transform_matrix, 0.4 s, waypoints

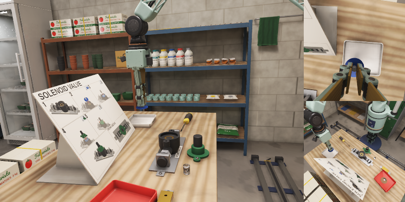R 854 -21 120, 1 0 -100, 0 -100 0, 12. Camera 520 949 362, 27 -93 -23, -96 -27 -6
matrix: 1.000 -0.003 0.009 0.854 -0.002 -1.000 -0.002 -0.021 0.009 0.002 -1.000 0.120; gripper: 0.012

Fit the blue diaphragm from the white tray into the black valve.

matrix: 1.000 -0.001 0.002 0.770 -0.001 -1.000 -0.002 0.101 0.002 0.002 -1.000 0.125; gripper: 0.009
